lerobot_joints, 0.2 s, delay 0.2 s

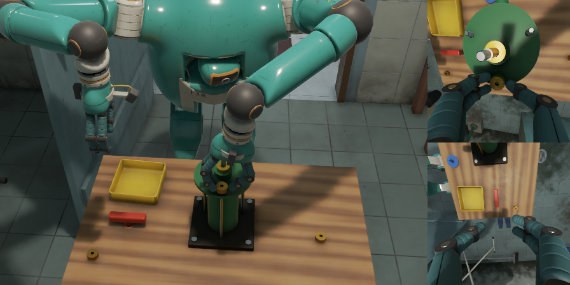R joints 131 78 -79 99 -69 100 -122, 503 -239 304, 1 0 -100, 99 -11 1, 46, tips 0 -32 146, 12 31 147, -12 31 147. L joints 141 43 -108 79 -52 69 135, 557 11 206, -3 -16 -99, 16 97 -17, 24, tips 0 20 144, 12 -22 146, -12 -20 146. Torso joints 374. Base. Camera 1347 -26 1049, -74 1 -67, 3 100 -1
{"right_j1.pos": 131.0, "right_j2.pos": 77.7, "right_j3.pos": -79.0, "right_j4.pos": 98.7, "right_j5.pos": -68.8, "right_j6.pos": 100.3, "right_j7.pos": -121.8, "right_grip.pos": 36, "right_thumb_x.pos": 0.0, "right_thumb_y.pos": -32.1, "right_thumb_z.pos": 145.7, "right_index_x.pos": 11.5, "right_index_y.pos": 30.7, "right_index_z.pos": 146.5, "right_middle_x.pos": -11.5, "right_middle_y.pos": 31.2, "right_middle_z.pos": 146.8, "left_j1.pos": 140.8, "left_j2.pos": 43.4, "left_j3.pos": -107.5, "left_j4.pos": 79.4, "left_j5.pos": -51.9, "left_j6.pos": 68.7, "left_j7.pos": 134.6, "left_grip.pos": 19, "left_thumb_x.pos": 0.0, "left_thumb_y.pos": 20.4, "left_thumb_z.pos": 143.6, "left_index_x.pos": 11.5, "left_index_y.pos": -21.6, "left_index_z.pos": 146.4, "left_middle_x.pos": -11.5, "left_middle_y.pos": -20.1, "left_middle_z.pos": 146.1, "t1.pos": 373.9, "forward.pos": 0.0, "left.pos": 0.0, "turn_left.pos": 0.0}

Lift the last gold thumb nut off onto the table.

{"right_j1.pos": 131.3, "right_j2.pos": 77.7, "right_j3.pos": -78.9, "right_j4.pos": 98.6, "right_j5.pos": -68.7, "right_j6.pos": 100.6, "right_j7.pos": -121.7, "right_grip.pos": 37, "right_thumb_x.pos": 0.0, "right_thumb_y.pos": -32.1, "right_thumb_z.pos": 145.8, "right_index_x.pos": 11.5, "right_index_y.pos": 31.7, "right_index_z.pos": 146.4, "right_middle_x.pos": -11.5, "right_middle_y.pos": 31.4, "right_middle_z.pos": 146.9, "left_j1.pos": 134.4, "left_j2.pos": 36.7, "left_j3.pos": -98.3, "left_j4.pos": 63.7, "left_j5.pos": -52.7, "left_j6.pos": 86.2, "left_j7.pos": 77.3, "left_grip.pos": 23, "left_thumb_x.pos": 0.0, "left_thumb_y.pos": 22.2, "left_thumb_z.pos": 144.8, "left_index_x.pos": 11.5, "left_index_y.pos": -23.7, "left_index_z.pos": 146.4, "left_middle_x.pos": -11.5, "left_middle_y.pos": -22.0, "left_middle_z.pos": 146.1, "t1.pos": 372.6, "forward.pos": 0.1, "left.pos": -0.1, "turn_left.pos": 0.0}
